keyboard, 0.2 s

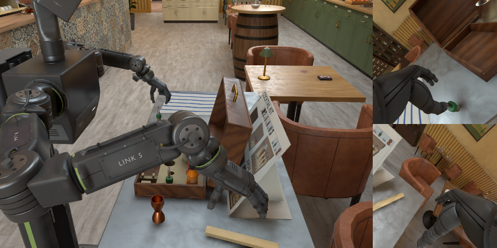R 95 438 494, 0 100 0, 100 0 -8, 81, tips 13 -10 103, 18 89 104, 3 90 105, -11 90 102, -24 88 86. L -130 573 1373, 1 100 -2, -99 1 12, 48, tips 12 -9 104, 20 -69 105, 5 -70 105, -8 -33 56, -18 -33 50. Base. Camera 694, 0 45 89, 100 1 0

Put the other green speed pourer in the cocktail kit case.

L> a3 f3 w8 i1 q1
